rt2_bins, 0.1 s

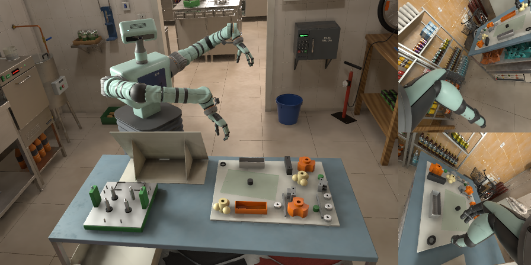R 628 -22 182, 0 0 -100, 99 -11 0, 40, tips 13 13 105, 20 66 106, 5 66 105. L 360 473 329, 0 0 -100, -100 0 0, 81, tips 13 10 103, 18 -89 104, 3 -89 105. Base. Camera 1523 -937 1003, -64 56 -53, 69 72 -9

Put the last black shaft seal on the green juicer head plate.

0 128 128 111 128 128 131 128 128 128 128 128 128 128 128 128 128 128 128 128 128 128 128 0 128 128 128 128 128 128 128 128 128 128 128 128
